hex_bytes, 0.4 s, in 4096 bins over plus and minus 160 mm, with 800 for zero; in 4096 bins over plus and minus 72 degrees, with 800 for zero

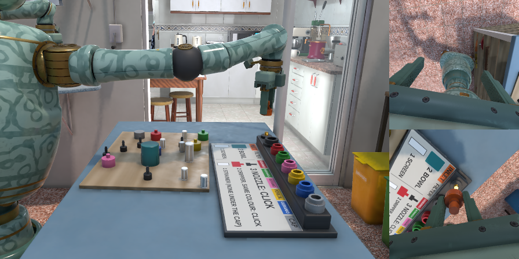R 228 244 1017, -1 100 2, 58 -1 82, 33. L -574 154 1345, 0 100 0, 95 0 -32, 110. Base. Camera 384, 0 30 96, 100 -1 0

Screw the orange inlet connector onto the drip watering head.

7E382281E7FD8017D9C16800800800800800800000800800800
